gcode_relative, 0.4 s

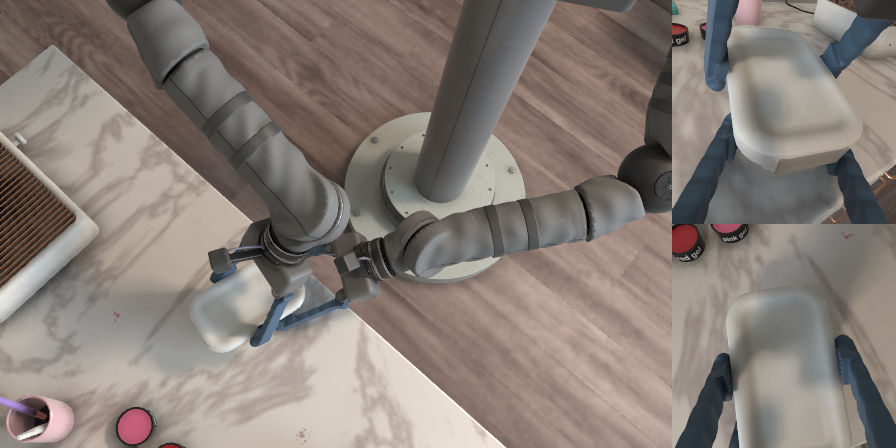R 617 -307 866, 39 -36 -85, -68 -73 0, 100. L 579 -267 822, 41 -83 -39, -90 -44 1, 82. Camera 794 -124 1818, -33 -7 -94, -23 97 1

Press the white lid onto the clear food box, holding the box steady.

T1 G91 G1 X-0.8 Y-0.3 Z-4.3 A0.6 B1.0 C-0.1 S90.5
T2 G91 G1 X-0.1 Y-0.1 Z0.0 A0.0 B0.0 C0.0 S74.6
